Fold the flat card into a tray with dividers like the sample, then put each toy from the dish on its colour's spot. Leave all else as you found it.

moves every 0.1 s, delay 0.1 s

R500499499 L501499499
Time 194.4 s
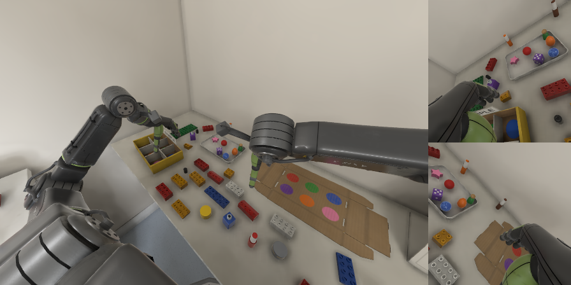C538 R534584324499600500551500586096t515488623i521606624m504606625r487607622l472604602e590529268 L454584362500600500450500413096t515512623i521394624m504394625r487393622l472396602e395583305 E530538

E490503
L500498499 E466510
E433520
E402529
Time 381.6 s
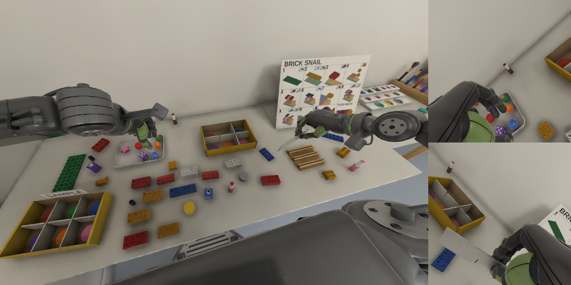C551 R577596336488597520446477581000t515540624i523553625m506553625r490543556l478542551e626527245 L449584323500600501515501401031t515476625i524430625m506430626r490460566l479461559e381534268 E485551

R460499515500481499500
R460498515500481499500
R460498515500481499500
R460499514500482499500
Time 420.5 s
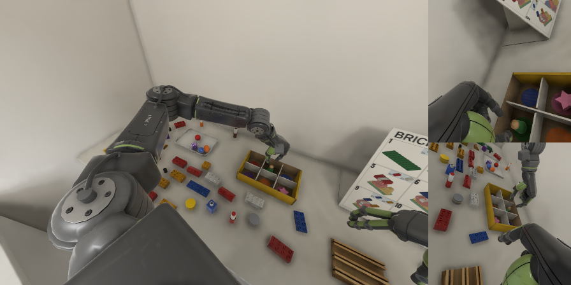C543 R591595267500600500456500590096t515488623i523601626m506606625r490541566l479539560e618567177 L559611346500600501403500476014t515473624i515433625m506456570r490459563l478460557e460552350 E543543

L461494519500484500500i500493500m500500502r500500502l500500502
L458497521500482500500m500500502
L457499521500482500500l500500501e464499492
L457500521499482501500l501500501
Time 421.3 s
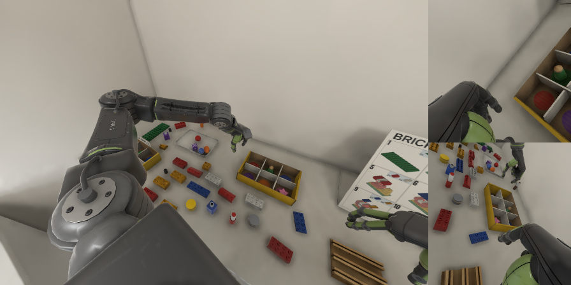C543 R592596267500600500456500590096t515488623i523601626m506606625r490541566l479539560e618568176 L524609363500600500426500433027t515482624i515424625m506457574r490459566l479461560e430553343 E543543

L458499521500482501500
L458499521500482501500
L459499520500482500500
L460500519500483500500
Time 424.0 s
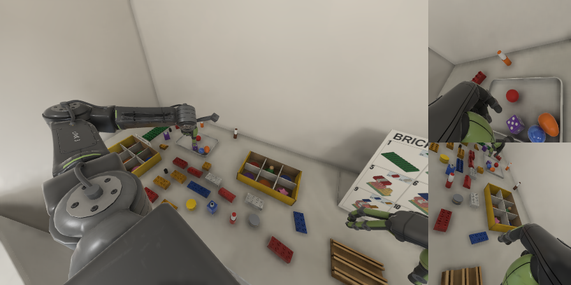C543 R592596267500600500456500590096t515488623i523601626m506606625r490541566l479539560e618568176 L474614378500600500521500402025t515481624i515425625m506457574r490459566l479461560e408554328 E543543

L498499499500497501500
hold
hold
L502506504500500500500
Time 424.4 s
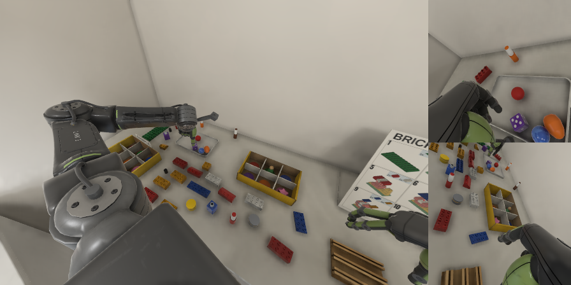C543 R592596267500600500456500590096t515488623i523601626m506606625r490541566l479539560e618568176 L473614378500600500527500404025t515481624i515425625m506457574r490459566l479461560e408554329 E543543

L504514508
L504520507
L502521503
L501518501
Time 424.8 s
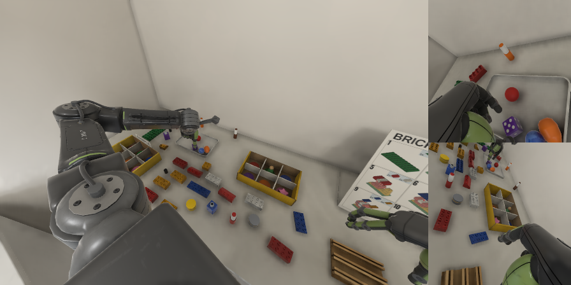C543 R592596267500600500456500590096t515488623i523601626m506606625r490541566l479539560e618568176 L474621381500600500527500404025t515481624i515425625m506457574r490459566l479461560e410555331 E543543

L500514499
L500507499
hold
hold
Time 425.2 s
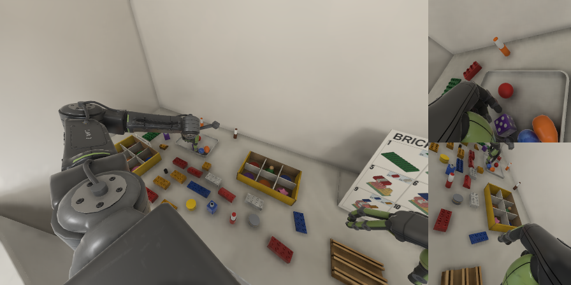C543 R592596267500600500456500590096t515488623i523601626m506606625r490541566l479539560e618568176 L475626381500600500527500404025t515481624i515425625m506457574r490459566l479461560e412556332 E543543

Lt500496500i500505500
hold
Lt500496500i500505500
Lt500496500i500505500
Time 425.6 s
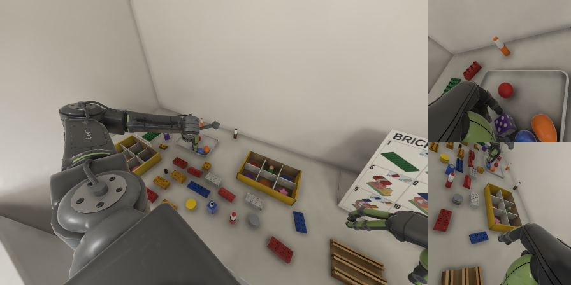C543 R592596267500600500456500590096t515488623i523601626m506606625r490541566l479539560e618568176 L474626381500600500527500404021t515478624i515429625m506457574r490459566l479461560e412556332 E543543

L500499499t500496500i500505500
Li500505500
Lt500496500i500506500
Lt500496500i500506500
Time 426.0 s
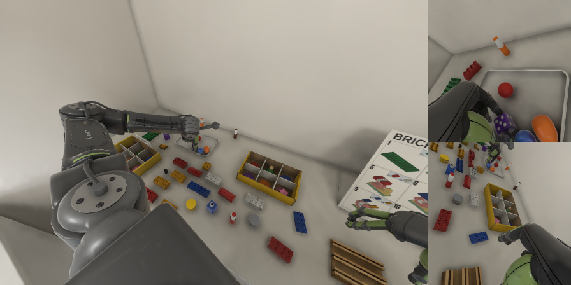C543 R592596267500600500456500590096t515488623i523601626m506606625r490541566l479539560e618568176 L474626381500600500527500404014t515475624i515434626m506457574r490459566l479461560e412556332 E543543

Lt500499500i500504500
Lt500496499i500505498
Lt500492498i501509497m500500498r500500498l500500498
Lt501488497i502511496m500500497r500500497
Ll501500497
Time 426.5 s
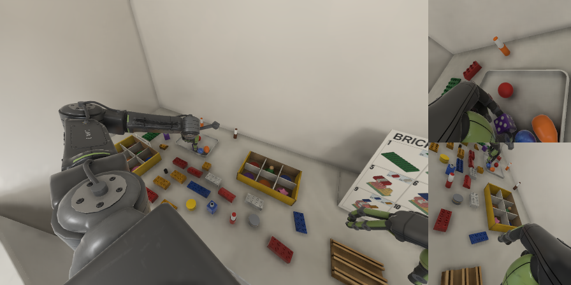C543 R592596267500600500456500590096t515488623i523601626m506606625r490541566l479539560e618568176 L474626381500600500527500404012t515474624i515437625m506457574r490459565l479461559e412556332 E543543

Lt501487497i502511497m500500497r500500497
Lm500500497r500500497l501500498
Lt501488497m500500497l500500498
Lm500500497r500500497l500500498
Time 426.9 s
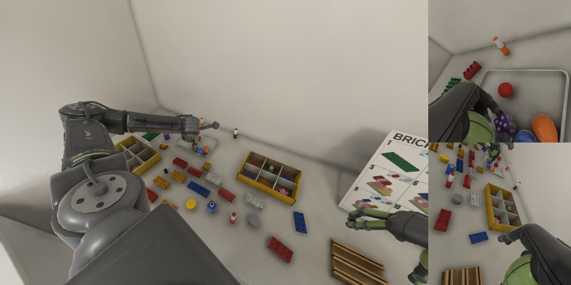C543 R592596267500600500456500590096t515488623i523601626m506606625r490541566l479539560e618568176 L474626381500600500527500404011t515473624i516437625m506456570r490460562l479461556e412556332 E543543

L500497499
L500492499m500500497r500499497l500499498
L501486499
L503479498m500500497l500499498
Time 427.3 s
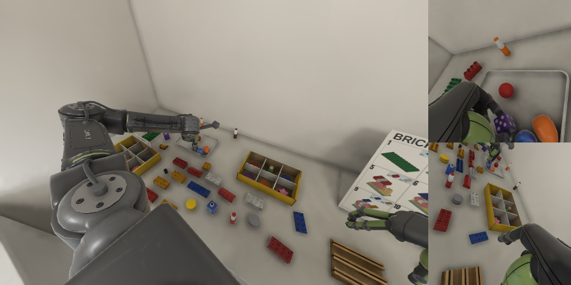C543 R592596267500600500456500590096t515488623i523601626m506606625r490541566l479539560e618568176 L474625381500600500527500404011t515473624i516437625m506456567r491459559l479460554e412556332 E543543

L506472495m500499498r499499498l500499498
L513467490
L521466485
L531476479
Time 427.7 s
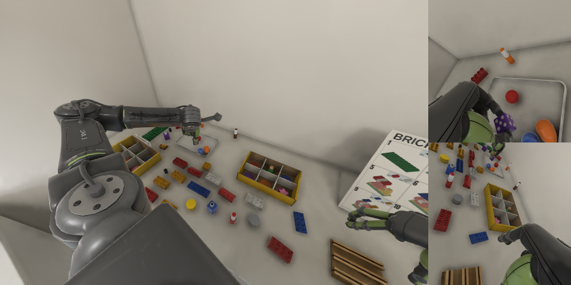C543 R592596267500600500456500590096t515488623i523601626m506606625r490541566l479539560e618568176 L478614379500600500527500404011t515473624i516437625m507456564r490458556l478459551e412555332 E543543

L539489474500501500500e529498522
L542497471e536499523
L542499471e541499523
L541500471
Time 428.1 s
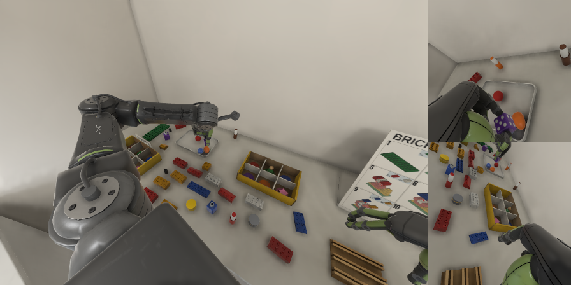C543 R592596267500600500456500590096t515488623i523601626m506606625r490541566l479539560e618568176 L493607368500600500526500404012t515473624i516437625m507456564r490458556l478459551e423554340 E543543

L541499471500501500500
L541499471
L542499471499501500500e552496513
Re500501499 L541499471e555485508
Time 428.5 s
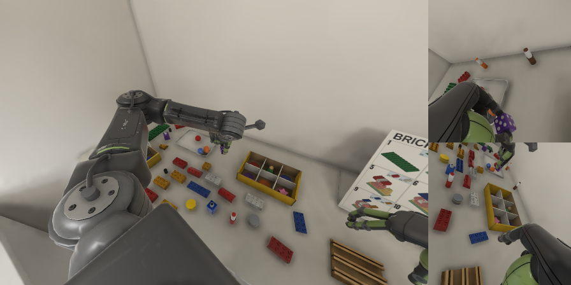C543 R592596267500600500456500590096t515488623i523601626m506606625r490541566l479539560e618568176 L512607356500600500525500403012t515473624i516437625m507456564r490458556l478459551e444555348 E543543

L540499471e556477503
L539500472500501500500e553475499
L535504475e550476494
L524511483e536484494
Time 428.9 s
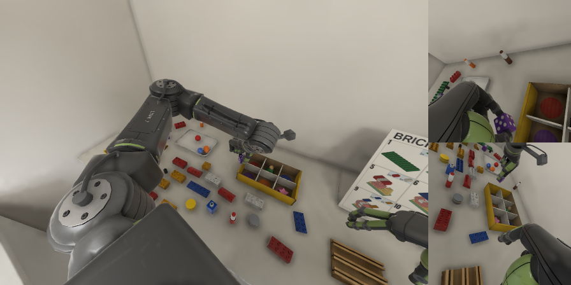C543 R591596267500600500456500590096t515488623i523601626m506606625r490541566l479539560e618568176 L530608343499600500524500403012t515473624i516437625m507456564r490458556l478459551e468546350 E543543

L512516491e521498496
L504511496
hold
hold
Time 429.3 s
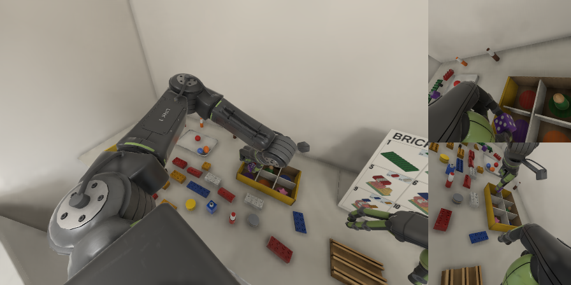C543 R591596267500600500456500590096t515488623i523601626m506606625r490541566l479539560e617568176 L537613338499600500524500403012t515473624i516437625m507456564r490458556l478459551e479544348 E543543

hold
hold
hold
L498499501
hold
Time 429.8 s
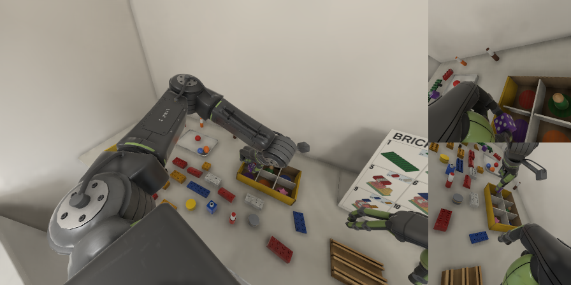C543 R591596267500600500456500590096t515488623i523601626m506606625r490541566l479539560e618568176 L537613338500600500524500403012t515473624i516437625m507456564r490458556l478459551e479544348 E543543

L498499500t502489497m500499499r500499500
hold
hold
L498509500
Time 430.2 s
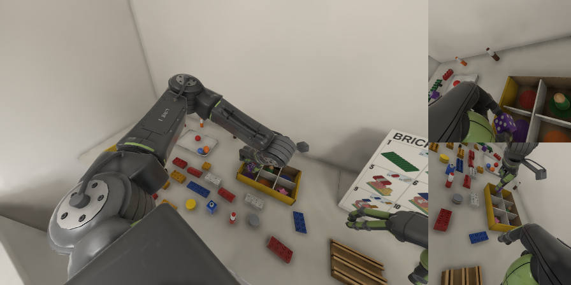C543 R591596267500600500456500590096t515488623i523601626m506606625r490541566l479539560e618568176 L537613338500600500524500403012t516473624i516437625m507455563r490458556l478459551e479544348 E543543

L497520500
L498525500
L499524500
L499520500
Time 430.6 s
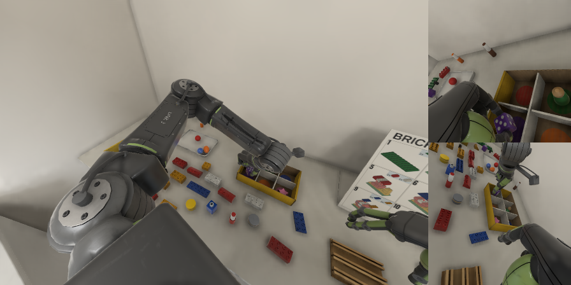C543 R591596267500600500456500590096t515488623i523601626m506606625r490541566l479539560e618568176 L536621338499600500524500403012t516473624i516437625m507455563r490457556l478459551e480548348 E543543

L499514500e504506499
L499507499
hold
hold
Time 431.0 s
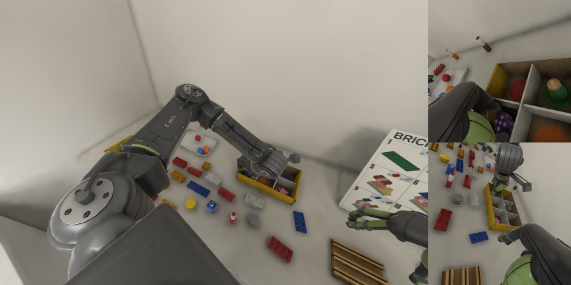C543 R591596267500600500456500590096t515488623i523601626m506606625r490541566l479539560e618568177 L536626339500600500524500403012t516473624i516437625m507455563r490457556l478459551e481551348 E543543

L499502500
Lt501492499i501509498
L499501500t500497499i500503499
L499499500t500501500i500499500
L499497500t500503500i500497500
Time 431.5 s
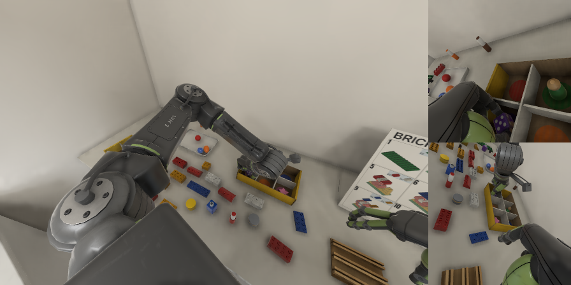C543 R592596267500600500456500590096t515488623i523601626m506606625r490541566l479539560e618568177 L536626339500600500524500403013t516473624i515437626m507455563r490457556l478459551e481551348 E543543

L499494499i500497500
L499487499
L499481499t500499500i500497500m500501503r500501502l500501501
L499477500t500499500m500501506r500501504l501503503
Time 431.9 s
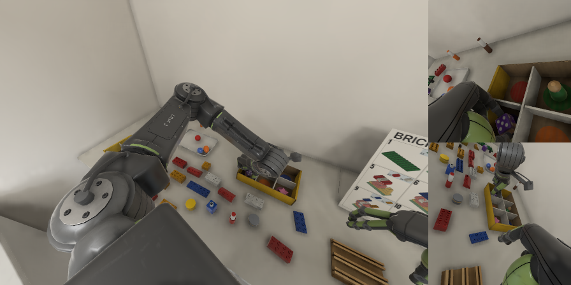C543 R591596267500600500456500590096t515488623i523601626m506606625r490541566l479539560e618568176 L536624338499600500524500403017t515476624i515433625m507455563r490457556l478459551e480549348 E543543

L498476501l500502505
L493476506m500500506r500501506l500501503e489486501
L486479511500501500500t500506500i500494500m500499504l500500502e480485502
L476484520500503500500t500509500i500492500m500500502r500501505l501500502
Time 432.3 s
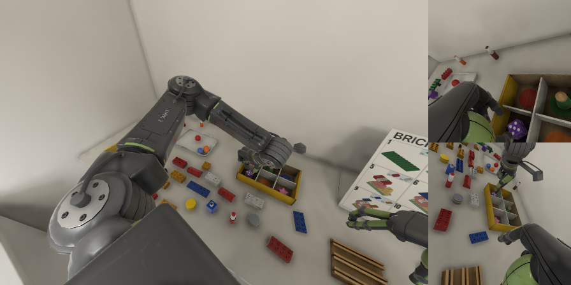C543 R591596267500600500456500590096t515488623i523601626m506606625r490541566l479539560e618568176 L535614339500600500524500403017t516475624i515431626m507456569r490459561l478461555e477545348 E543543

L468490528500505500500m500500502r500500502
L464494532500506500500m500501503r500500502
L463497533500506500500l500500502
L462499533500506500500e445503492
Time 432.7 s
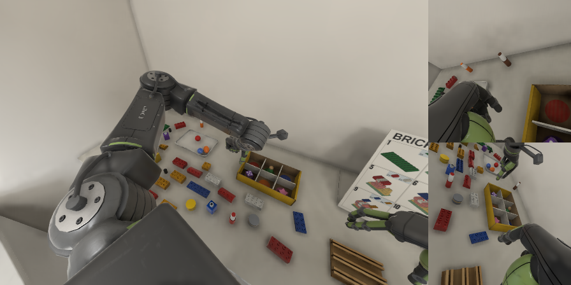C543 R591596267500600500456500590096t515488623i523601626m506606625r490541566l479539560e618568176 L523610351500600500518500402029t515483624i515423626m507456572r490460565l479461557e457542349 E543543

L463499533501506500500e448503488
L463499532501506500500l500500501
L463499532500506500500
L463499533500505500500
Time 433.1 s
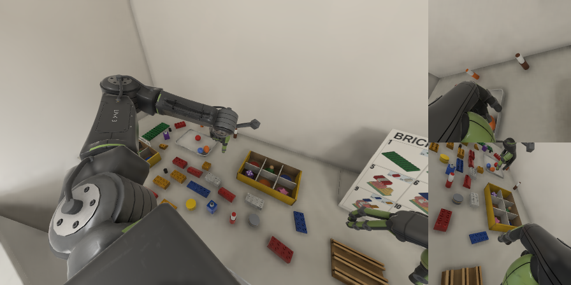C543 R592596267500600500456500590096t515488623i523601626m506606625r490541566l479539560e618568176 L507609365500600500508500400029t515484624i515423626m507456574r490460566l479461559e434544344 E543543

L463499533500505500500
L463498533501506500500
L463499532501506500500
L465499531501506500500
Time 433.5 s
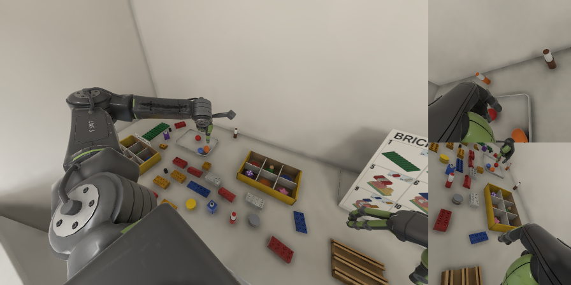C543 R592596267500600500456500590096t515488623i523601626m506606625r490541566l479539560e618568176 L491609380500600499500499400029t515484624i515423626m507456574r490460566l478461559e417550336 E543543

L468501528500506500500
L475507521500505500500
L483512514501503500500
L492508507501502500500
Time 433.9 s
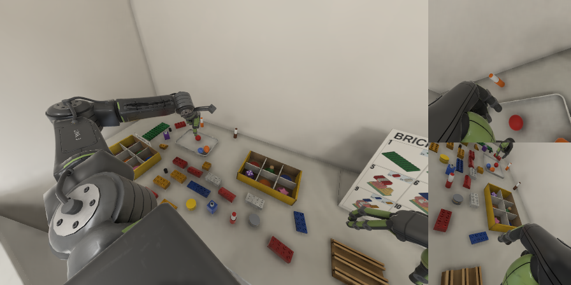C543 R592595267500600500456500590096t515488623i523601626m506606625r490541566l479539560e618568176 L477611393500600499491499400029t515484624i515423626m507456574r490460566l478461559e409553329 E543543

L498502501
hold
hold
hold
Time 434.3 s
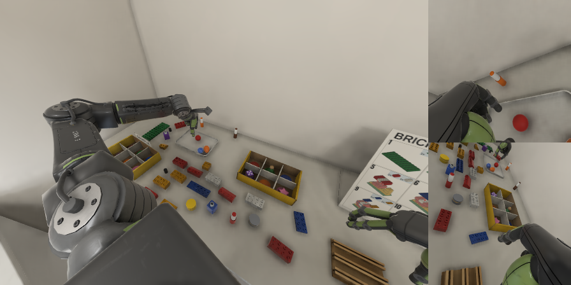C543 R592596267500600500456500590096t515488623i523601626m506606625r490541566l479539560e618568176 L475613395500600500489500401029t515484624i515423626m507456574r490460566l478461559e408554329 E543543

hold
L501498499
L502498498
hold
L501499499
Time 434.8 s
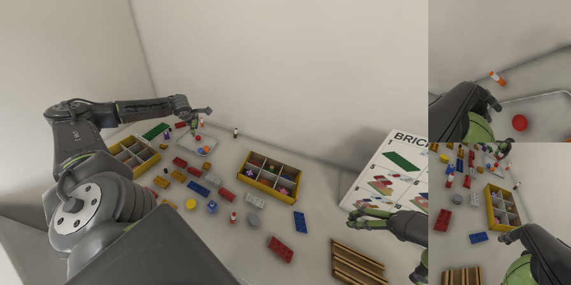C543 R592596267500600500456500590096t515488623i523601626m506606625r490541566l479539560e618568176 L475613394500600500489500401029t515484624i515423626m507456574r490460566l478461559e408554329 E543543

hold
hold
L504506502
L508515505
L507521504e511496509
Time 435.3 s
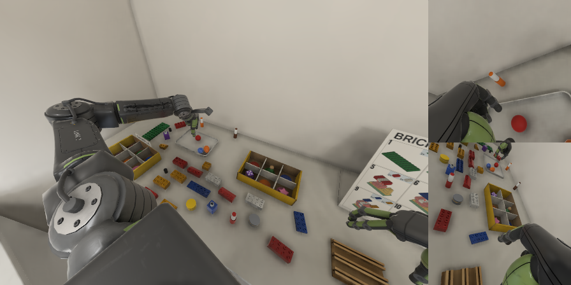C543 R592595267500600500456500590096t515488623i523601626m506606625r490541566l479539560e618568177 L476614395500600500489500401029t515484624i515423626m507456574r490460566l478461559e409554330 E543543

L504522502e508497507
L502519500e506499505
L500515499e503501503
L500507498e501500502
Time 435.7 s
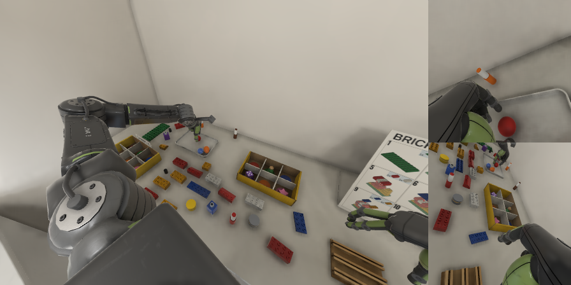C543 R592596267500600500456500590096t515488623i523601626m506606625r490541566l479539560e618568176 L478625396499600500489500401029t515484624i515423626m507456574r490460566l478461559e413553333 E543543

hold
hold
hold
Lt500495500i500505500
hold
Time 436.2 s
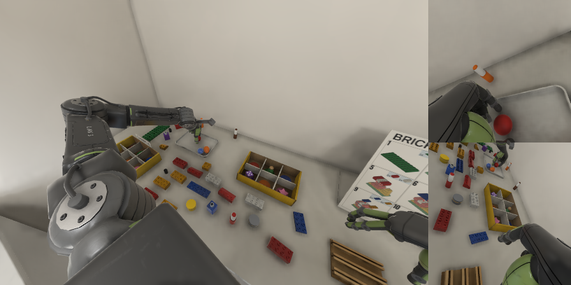C543 R592596267500600500456500590096t515488623i523601626m506606625r490541566l479539560e618568176 L478627396500600500489500401029t516484624i515423626m507456574r490460566l478461559e414553333 E543543

Li500505500
Lt500496500i500506500
Li500506500
Lt499497500i499506500
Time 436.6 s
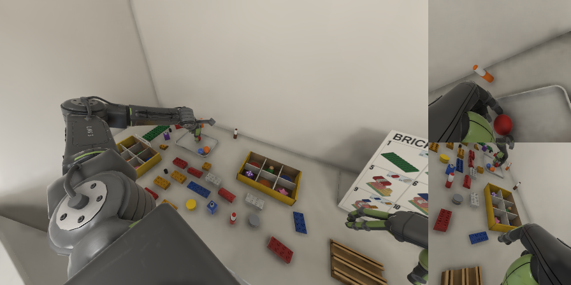C543 R592596267500600500456500590096t515488623i523601626m506606625r490541566l479539560e618568176 L478627396500600500489500401020t516478624i515430626m507456574r490460566l478461559e414553333 E543543

Lt500497500i500506500
Lt499500500i500502499
Lt500496499i501506498m500500499r500500499
Lt501491498i502509497m500500497r500500497l501499498
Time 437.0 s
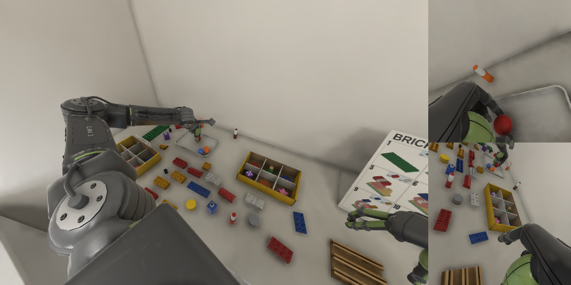C543 R592596267500600500456500590096t515488623i523601626m506606625r490541566l479539560e618568176 L478627396500600500489500401018t515478624i515434626m507456574r490460566l478461559e414553333 E543543

Lt501487497i501511497
Lt501488498m500500497r500500497l501499497
Lm500500497r500500497
Lm500500497l500500498
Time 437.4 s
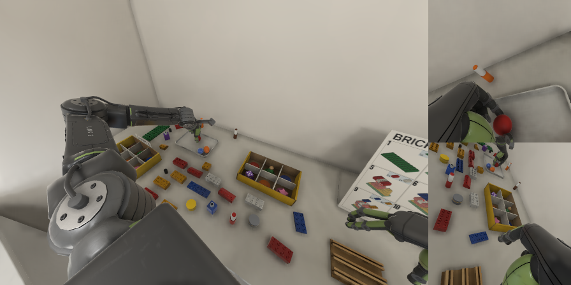C543 R592596267500600500456500590096t515488623i523601626m506606625r490541566l479539560e618568176 L478627396500600500489500401016t515476624i515435625m507456571r490460563l479460557e414553333 E543543

Lm500500497r500500497l500500498
hold
Lm500500497r500500497l500499498
L500495500
L500489500m500500497r500499497l500499498
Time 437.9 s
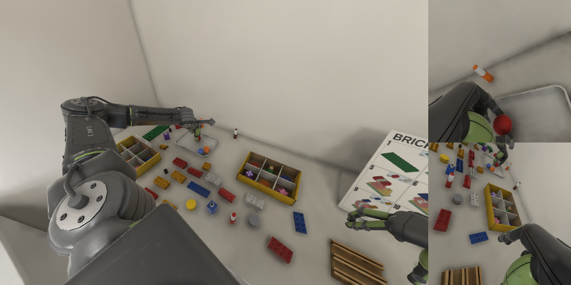C543 R592596267500600500456500590096t515488623i523601626m506606625r490541566l479539560e618568176 L478627396500600500489500401016t515476624i515435625m507456566r490460559l479460554e414553333 E543543

L501483498
L503478497m500499498l500499498
L507473495500501500500
L511467493500504500500r499499499
